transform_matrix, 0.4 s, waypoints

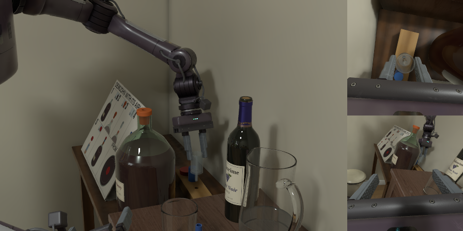R 364 -184 207, 7 100 -7, 91 -3 41, 110. L 558 308 143, 15 -31 -94, -90 -44 0, 36. Base. Camera 538 -971 697, -4 95 -32, 100 4 0
right matrix: -0.409 0.910 0.066 0.364 0.091 -0.031 0.995 -0.184 0.908 0.413 -0.070 0.207; gripper: 0.110
left matrix: 0.415 -0.898 0.150 0.558 -0.841 -0.441 -0.312 0.308 0.346 0.003 -0.938 0.143; gripper: 0.036
base: 0.000 0.000 0.000

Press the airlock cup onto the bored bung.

right matrix: -0.410 0.910 0.066 0.364 0.092 -0.031 0.995 -0.184 0.907 0.414 -0.071 0.207
left matrix: 0.532 -0.825 0.192 0.535 -0.774 -0.565 -0.287 0.292 0.345 0.004 -0.939 0.303; gripper: 0.001
